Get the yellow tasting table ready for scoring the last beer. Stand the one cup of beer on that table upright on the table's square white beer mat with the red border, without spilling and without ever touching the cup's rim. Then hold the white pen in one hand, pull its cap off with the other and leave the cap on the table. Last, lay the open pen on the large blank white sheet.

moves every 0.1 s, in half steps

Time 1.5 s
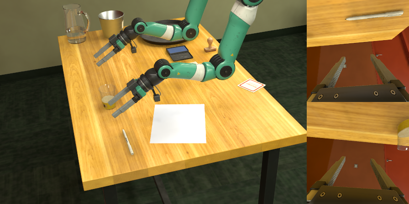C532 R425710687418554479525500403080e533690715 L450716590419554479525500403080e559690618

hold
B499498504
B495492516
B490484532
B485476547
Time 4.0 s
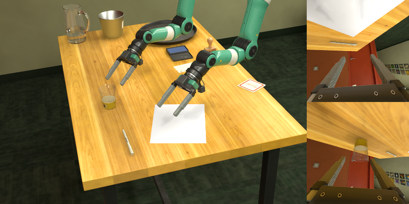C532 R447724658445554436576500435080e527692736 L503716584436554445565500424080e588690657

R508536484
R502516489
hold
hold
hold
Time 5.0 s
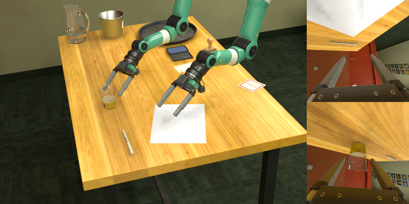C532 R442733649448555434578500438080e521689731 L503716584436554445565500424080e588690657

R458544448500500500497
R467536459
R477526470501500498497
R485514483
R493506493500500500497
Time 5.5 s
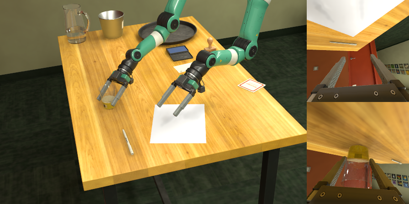C532 R436739642448555434578500438071e510681720 L503716584436554445565500424080e588690657

R498504499500500500500
R500500500500500500497
hold
R500500500500500500497
hold
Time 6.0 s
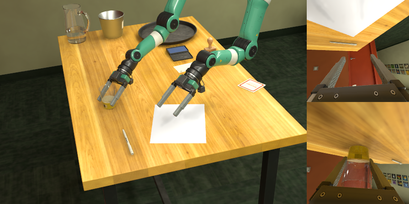C532 R436739641448555434578500438066e509681720 L503716584436554445565500424080e588690657

R500502500500500500497
hold
hold
hold
R509490501500498500500
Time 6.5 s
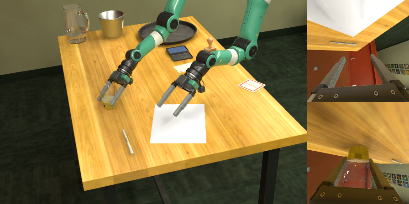C532 R436739641448555434578500438065e509681720 L503716584436554445565500424080e588690657

R519480503500496500500
R546468507500490500500
R574466511500482500500
R607468516500476500500
R628470518500470500500
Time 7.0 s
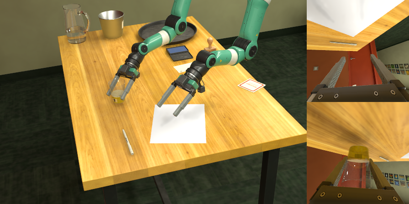C532 R450733644456555429585500447065e519687728 L502716584436554445565500424080e588690657

R636476519500468500500
R641480519498466499500
R641484519497466501500
R643486520497466501500
R643490520499466502500
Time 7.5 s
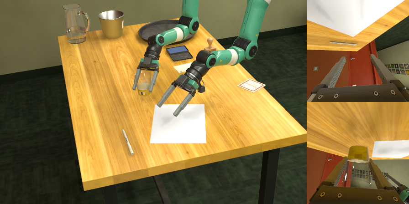C532 R480729648474555421595500468065e535693742 L503716584436554445565500424080e588690657

R644492522500466500500
R644494522500464500500
R644496522498464499500
R641496522498464499500
R643498523498466499500
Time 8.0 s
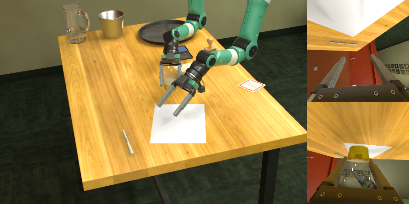C532 R511728653494555417600500493065e546694755 L503716584436554445565500424080e588690657

R643498523498466499500
R645500524498466499500
R645502524500466500500
R645504524500466500500
R645504524501464498500
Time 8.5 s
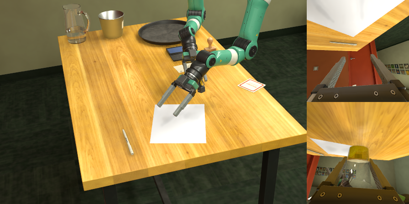C532 R542728658514555418599500517065e547691768 L503716584436554445565500424080e588690657

R645504524499464497500
R644506526499464497500
R645510527498466499500
R644512529500466500500
R645514527500466500500
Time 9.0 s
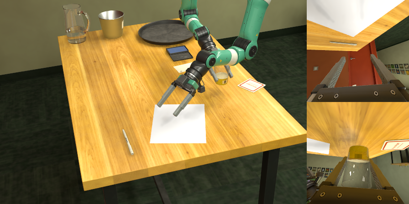C532 R572730664534555424591500541065e537691771 L503716584436554445565500424080e588690657

R644516526501466498500
R641518527499466497500
R629522526499468497500
R613524525500472500500
R589528518500478500500
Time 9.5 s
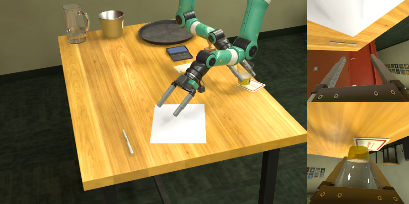C532 R599734669550555433580500560065e533692761 L503716584436554445565500424080e588690657

R568526514500484500500
R542524509501490498500
R524522507501494498500
hold
hold
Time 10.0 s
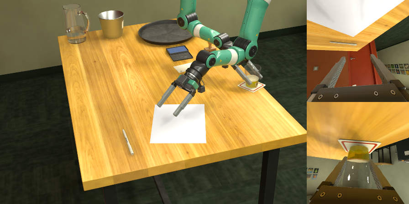C532 R606739671554554436576500565065e535693757 L503716584436554445565500424080e588690657

hold
R500502500500500500515
hold
R500504500
hold
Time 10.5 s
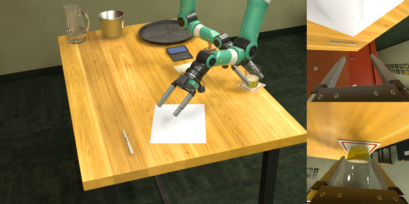C532 R606739671554554436576500565080e535693757 L503716584436554445565500424080e588690657

R499498502
R489488512
R477474528
R457458551
R441442567
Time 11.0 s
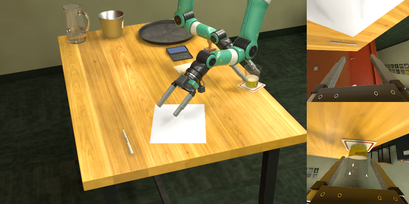C532 R602734676554555436576500565080e531692761 L503716584436554445565500424080e588690657

R427434574500502500500
R417436567500508500500
R407458532500520500500
R398484490500534500500
R398510454500542500500
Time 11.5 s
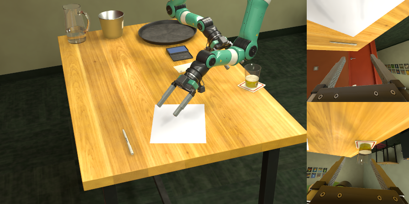C532 R585725685548555432582499557080e522685778 L502716584436554446565500424080e588690657

R407522438500544500500
R428526442500538500500
R449520454501528503500
R470514473501516503500
hold
